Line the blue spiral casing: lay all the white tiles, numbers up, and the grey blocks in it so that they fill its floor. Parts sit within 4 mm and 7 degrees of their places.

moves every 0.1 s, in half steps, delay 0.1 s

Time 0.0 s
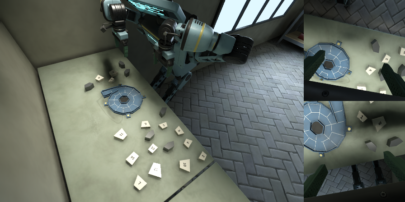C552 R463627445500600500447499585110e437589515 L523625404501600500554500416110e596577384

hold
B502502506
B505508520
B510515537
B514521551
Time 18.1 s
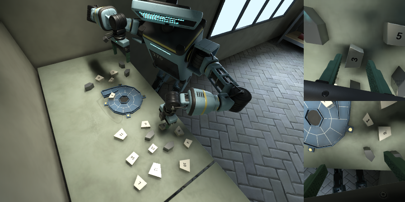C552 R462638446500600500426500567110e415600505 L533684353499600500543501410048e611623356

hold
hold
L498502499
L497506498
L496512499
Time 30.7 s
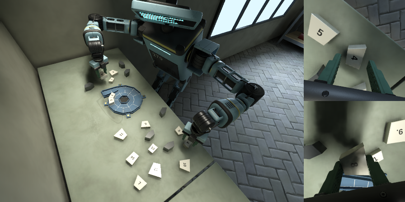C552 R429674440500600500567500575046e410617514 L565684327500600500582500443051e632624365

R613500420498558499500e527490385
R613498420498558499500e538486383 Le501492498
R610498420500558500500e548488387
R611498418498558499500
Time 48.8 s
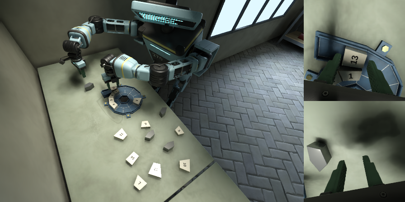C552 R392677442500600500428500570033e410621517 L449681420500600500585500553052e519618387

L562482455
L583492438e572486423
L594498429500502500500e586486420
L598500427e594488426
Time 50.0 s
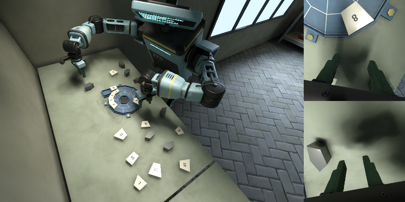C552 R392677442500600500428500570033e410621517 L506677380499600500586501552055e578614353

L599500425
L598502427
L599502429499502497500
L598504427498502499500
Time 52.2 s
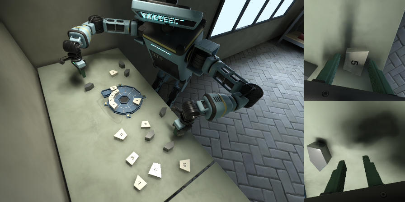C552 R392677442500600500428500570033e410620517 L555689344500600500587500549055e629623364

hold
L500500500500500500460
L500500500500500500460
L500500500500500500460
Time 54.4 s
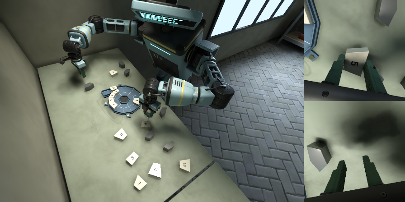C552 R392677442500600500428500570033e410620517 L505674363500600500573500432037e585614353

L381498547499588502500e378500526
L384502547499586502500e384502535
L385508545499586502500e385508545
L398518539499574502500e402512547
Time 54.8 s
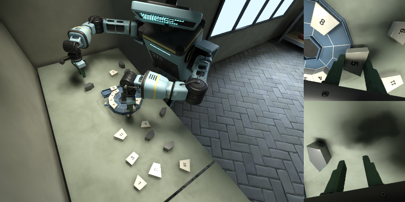C552 R392677442500600500428500570033e410621517 L478674374501600500515500401037e557615358

L419524530499558502500
L452522518499536502500
L477514509499518502500
L492504502499508502500
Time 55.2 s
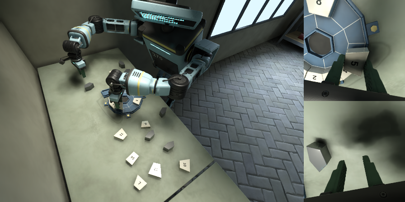C552 R392677442500600500428500570033e410620517 L463679380500600500476500403037e539619368

hold
hold
L502500497
L504502498
L506504499
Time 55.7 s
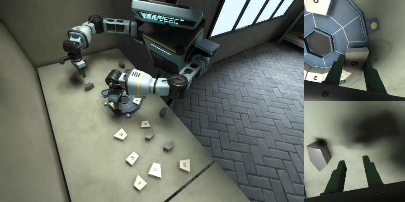C552 R392677442500600500428500570033e410620517 L463679380500600500475499403037e539619368

L504506498
L503510499
L500514500
L499516502
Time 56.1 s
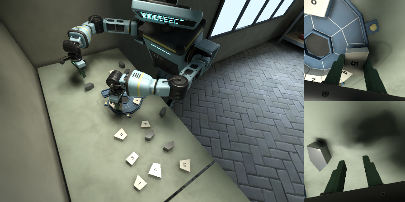C552 R392677442500600500428500570033e410620517 L464681379500600499475499403037e540620367

L499518502
L500518500
L498516499
L498514499
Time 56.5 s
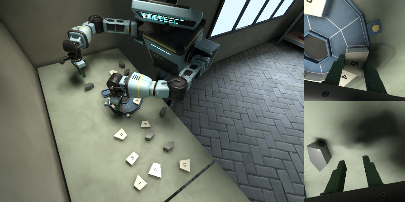C552 R392677442500600500428500570033e410620517 L463685380500600500475500403037e539623368

L499512497
hold
L499502497500500500510
L499502497500500500508
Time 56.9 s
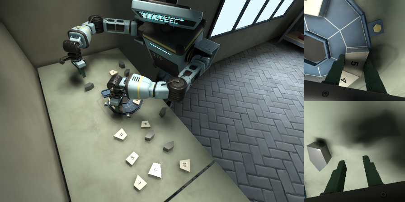C552 R392677442500600500428500570033e410620517 L463687380500600500475500403037e539623368

hold
hold
L501498503
L502490501
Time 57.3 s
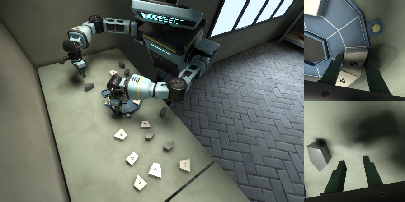C552 R392677442500600500428500570033e410620517 L463688379500600500475500403045e539624368

L500478500
L500462500
L500452500e500470500
L500462500e499472502
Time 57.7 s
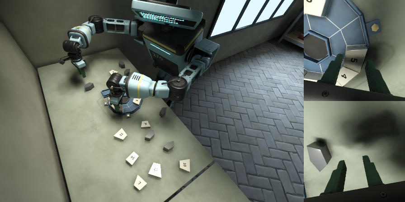C552 R392677442500600500428500570033e410620517 L463681379500600500475500403045e539619367

L502480501
R500500500 L500492500
hold
hold
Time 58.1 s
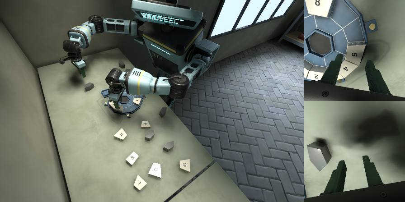C552 R392677442500600500428500570033e410620517 L463677379500600500475500403045e540618368

hold
B500502498
B501507491
B503514482
B505520474
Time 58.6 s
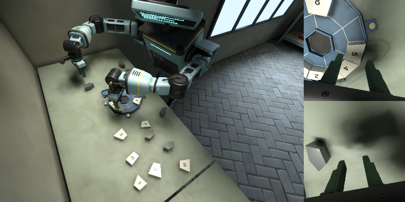C552 R392677444500600500430500571033e413620519 L462677380500600500473500404045e538618366

B506526468
B507530463
B507532460
B507532460
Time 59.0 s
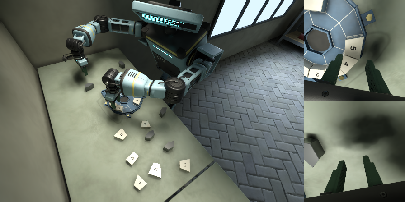C552 R395677450500600500437500578033e424620523 L458677379500600500464500407045e532618357

B507530462
B506527466
B505522472
B504516479
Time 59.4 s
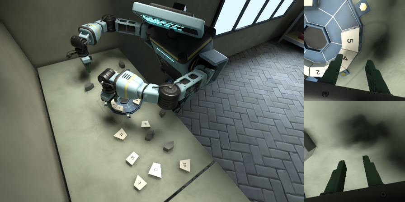C552 R399677457500600500446500584033e435620526 L454677379500600500453500412045e525618350

B502509488
hold
hold
hold
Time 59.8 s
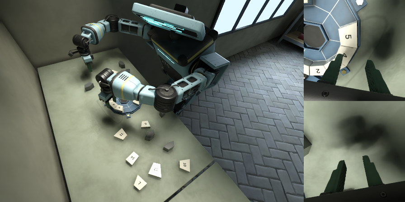C552 R400677459500600500449500586033e437620527 L452677379500600500451500413045e523618348

hold
hold
L505500493
L512500486500498500530
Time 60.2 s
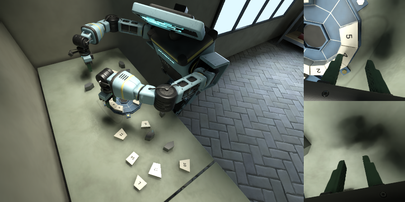C552 R400677459500600500449500586033e437620527 L452677380500600500451500413045e523618348

L528500463500496500500
L547500438500494500500
L565500416500494500500e571496435
L575500401500492500500e589494430
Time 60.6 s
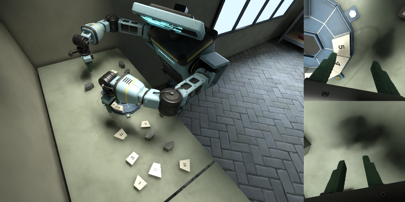C552 R400677459500600500449500586033e437620527 L461677369500600500454500411075e534617337

L579500394500490500500e596498434
L582500394500490500500e597502443
L580498393500490500500e595502453
L580500393501490498500e596502462
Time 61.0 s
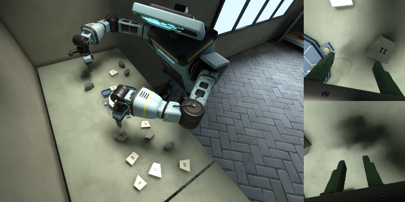C552 R400677459500600500449500586033e437620527 L476677349499600500459500409075e550617327

L582500394501490498500e594504469
L582500394498492499500e593504477
L579500394498492499500e586506484
L580502393500490500500e580504489
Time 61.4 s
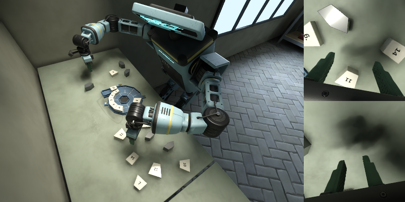C552 R400677459500600500449500586033e437620527 L497677323500600500467500406075e576618319

L579506394500490500500e569506494
L575510396500490500500e564510498
L568526411498492499500e550510501
L554532428498494499500
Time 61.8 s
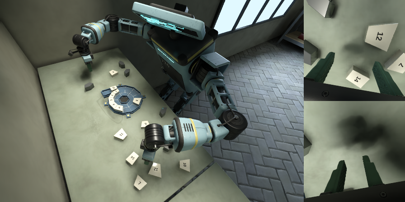C552 R400677459500600500449500586033e437620527 L512678303500600501473501404075e588620318

L530524455499496502500
L517520478
L506506492498498499500
hold
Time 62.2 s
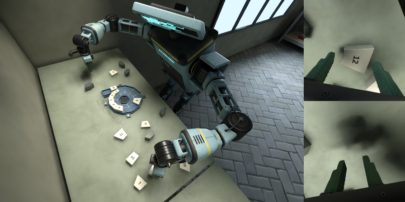C552 R400677459500600500449500586033e437620526 L521684292500600500476500403075e593622319

L499500502500500500500
hold
hold
L497502501
L496506499
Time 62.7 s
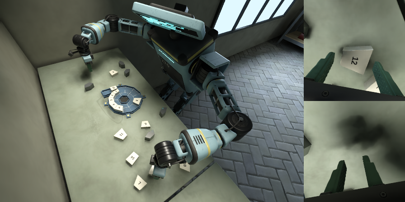C552 R400677459500600500449500586033e437620526 L521684292500600500477500403075e593622319

L494512498500502500500
L494518498
L496522499
L497520501
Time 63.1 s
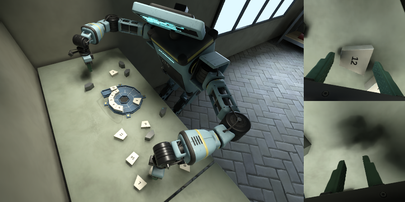C552 R400677459500600500449500586033e437620526 L520687291500600500476500403075e592623319

L500514500
L500508500
hold
hold
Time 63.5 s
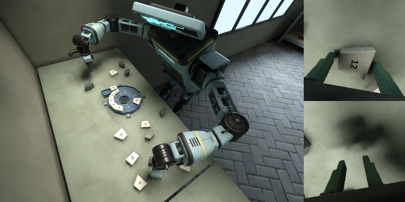C552 R400677459500600500449500586033e437620526 L520690291500600500476500403075e591624319

L500500500500500500460
L500500500500500500460
L500500500500500500460
L500500500500500500490
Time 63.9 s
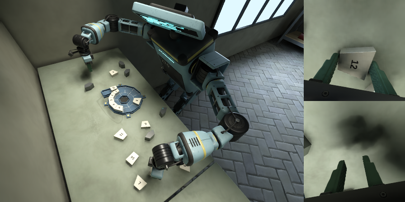C552 R400677459500600500449500586033e437620526 L520690291500600500476500403058e591624319

L500500500500500500490
L500500500500500500490
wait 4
L500490500
L500478500
L498456503500502500500
L497438512500506500500
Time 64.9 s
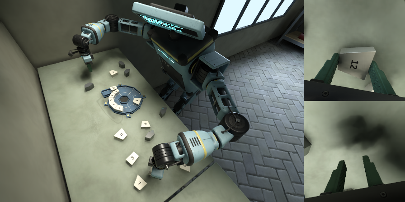C552 R400677459500600500449500586033e437620526 L520688291500600500476500403057e592623319

L489434531500518500500
L477444555500532500500e493478500
L465466583498546499500e486482500
L457486602498558499500e471490500
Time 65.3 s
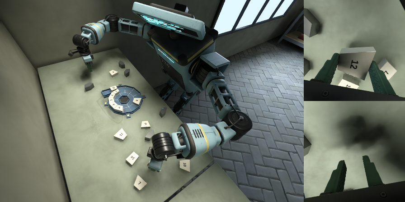C552 R400677459500600500449500586033e437620526 L517675298500600500462500407057e591619319

L452496613500564500500e461494500
L450498616502564501500e453492502
L452500617500564500500
L450498616500566500500
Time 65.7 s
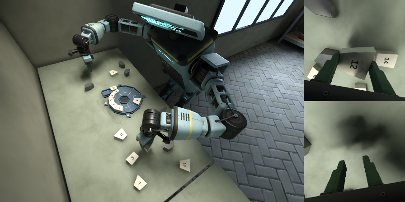C552 R400677459500600500449500586033e437620526 L505674325500600500421500439057e580617319

L450500616500566500500
L451498614500566500500e421490516
L451498614500566500500e418492521
L450498616499564502500e409494530
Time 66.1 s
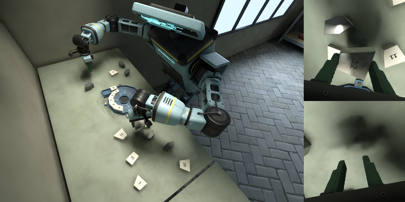C552 R400677459500600500449500586033e437620526 L494673350501600500401500486057e562616322

L452500617500564500500e410494536
L451496614502564501500e409492545
L451498614502564501500
L451500614500566500500
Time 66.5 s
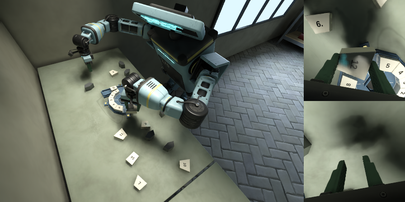C552 R400677459500600500449500586033e437620526 L484673373500600500404500529057e547615329

L451500614499566502500
L450498616501564503500e417498576
L451502614502564501500e421500584
L453508611500562500500e428508589
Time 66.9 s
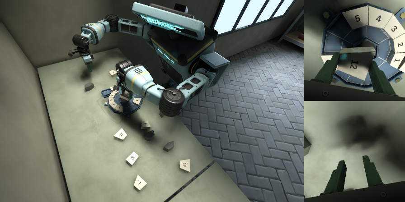C552 R400677459500600500449500586033e437620526 L472674399500600500430500572057e527616344

L458518597499554502500e442512582
L467524577501544503500e457518567
L478520546502528501500e477512540
L490514522502514501500
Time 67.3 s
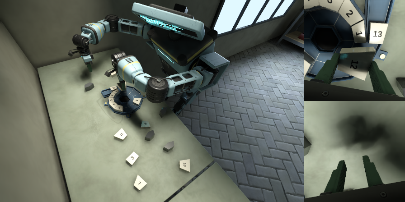C552 R400677459500600500449500586033e437620527 L463677420500600500466500594057e514618362

hold
L500502500500500500500
hold
hold
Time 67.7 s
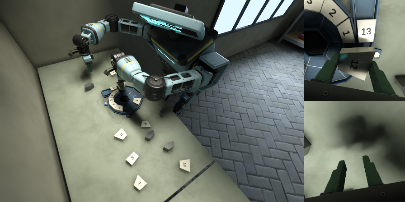C552 R400677459500600500449500586033e437620526 L462679423500600500472500596057e512619365

L498498499
L497500498
L496502499
L496504499
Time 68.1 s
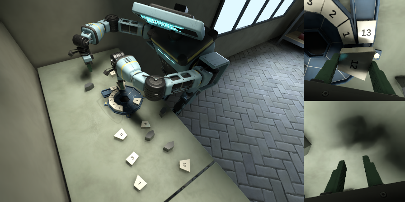C552 R400677459500600500449500586033e437620526 L461680423500600500472500596057e512620365

L498508499
L500512500
L500516500
L500516500
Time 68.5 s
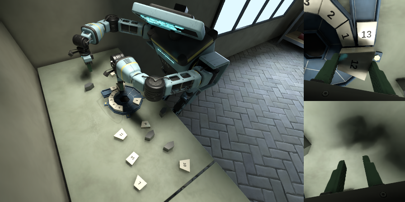C552 R400677459500600500449500586033e437620527 L461682423500600500472500596057e512621365

L500516500
L500516500
L499514502
L499510502
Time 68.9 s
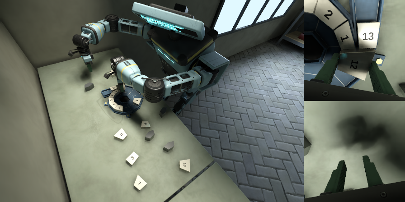C552 R400677459500600500449500586033e437620527 L461686423500600500472500596057e512623365

hold
L500502500500500500510
L500500500500500500508
hold
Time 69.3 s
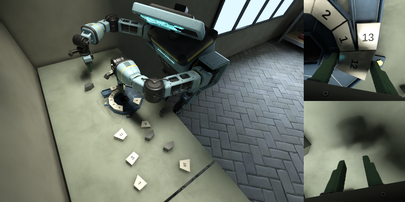C552 R400677459500600500449500586033e437620527 L460687423500600500472500596067e512624365

hold
L500498500
L500490500
L501480498
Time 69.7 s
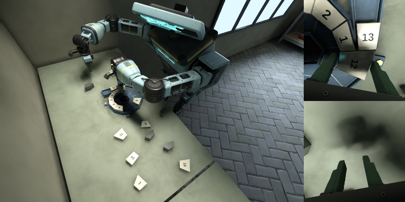C552 R400677459500600500449500586033e437620527 L461687423500600500472500596065e512624365

L501462491
L505452479500498500500
L514462451500492500500e523474460
L520480421500488500491e538482437
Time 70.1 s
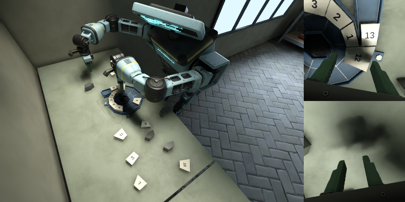C552 R400677459500600500449500586033e437620527 L461679419500600500470500596065e513620363

L525494396500486500500e549496424
L529500382500482500500e560500420
L530500378500482500500e567498422
L531498376501482498500e574496427
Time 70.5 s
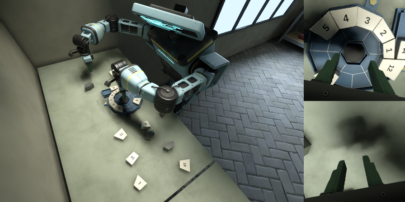C552 R400677459500600500449500586033e437620527 L468677393499600500458500591056e528618343

L531500376501482498500
L530500375498482499500
L530500378498482499500
L530500378500482500500e570502458
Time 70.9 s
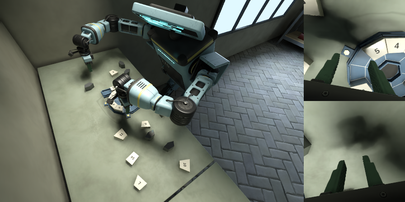C552 R400677459500600500449500586033e437620527 L475677369500600500447500585056e540619333

L530500375500482500500e568498464
L530500375500482500500e564498471
L530500378500482500500e557502476
L530500378500482500500e551502482
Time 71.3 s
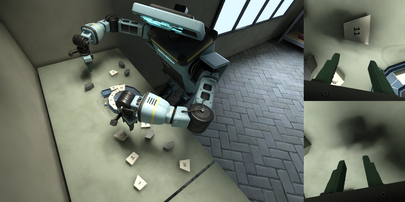C552 R400677459500600500449500586033e437620527 L482677341500600501436499577056e556619325

L530504375497482501500
L528512381497482501500
L527526397500486500500
L519530416500488500500
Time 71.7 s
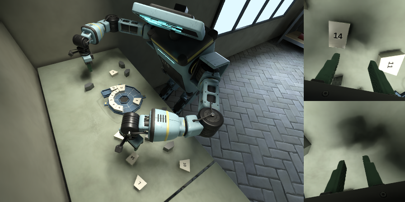C552 R400677459500600500449500586033e437620527 L489679315500600500426500567056e565620321

L512526447
L504516476497496501500
L501508491
L501502498
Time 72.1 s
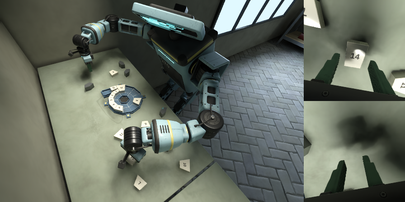C552 R400677459500600500449500586033e437620527 L491684305500600500423500563056e567623321

L500500500500500500500
hold
hold
L499502502
L497506501
